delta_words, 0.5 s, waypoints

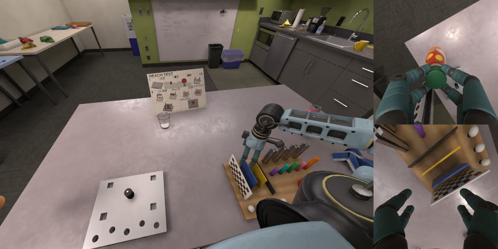R 271 508 329, -1 100 0, -41 0 -91, 90, tips 18 -53 131, 19 53 131, -19 53 131, -19 -53 131. L -612 279 109, 0 100 0, 28 0 96, 16, tips 19 16 130, 19 -16 130, -19 -13 130, -19 12 130. Base. Camera 1425, 0 70 71, 100 0 0

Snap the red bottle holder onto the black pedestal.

R right 150 up 9 near 6 cw 8 open 1t500500500i500501501m500500500r500500501 L right 1 up 2 tipaway 0 close 15t499475487i505536476m506528484r506471482 B500500500
